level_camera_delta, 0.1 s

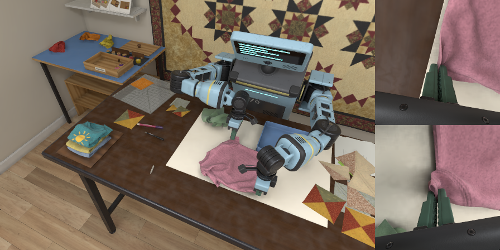R 216 863 851, -6 99 -11, -43 -12 -90, 5. L 274 857 538, 0 100 2, 40 -2 92, 3. Base. Camera 900, -1 68 74, 100 1 0

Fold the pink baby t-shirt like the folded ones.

R500501500500500500502 L498502496500504500497 B500500500
